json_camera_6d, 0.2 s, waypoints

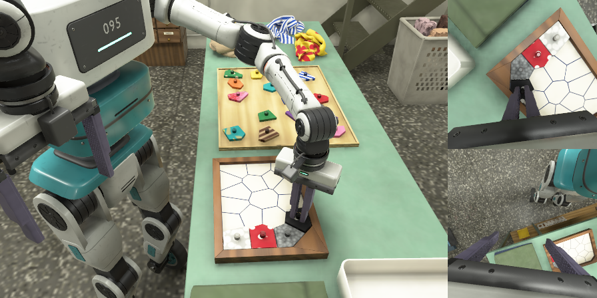R -222 72 510, 2 77 64, 46 -57 68, 128. L 177 153 821, 1 77 64, -87 -31 39, 13. Base. Camera 687, -2 -77 -64
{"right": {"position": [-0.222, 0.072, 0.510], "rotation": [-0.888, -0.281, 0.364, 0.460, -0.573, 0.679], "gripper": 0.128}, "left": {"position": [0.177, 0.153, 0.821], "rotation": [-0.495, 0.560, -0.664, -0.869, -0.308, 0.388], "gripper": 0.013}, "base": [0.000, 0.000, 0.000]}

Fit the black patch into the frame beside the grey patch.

{"right": {"position": [-0.222, 0.072, 0.510], "rotation": [-0.888, -0.281, 0.364, 0.460, -0.573, 0.679], "gripper": 0.128}, "left": {"position": [0.178, 0.157, 0.822], "rotation": [-0.495, 0.561, -0.663, -0.869, -0.306, 0.389], "gripper": 0.000}, "base": [0.000, 0.000, 0.000]}
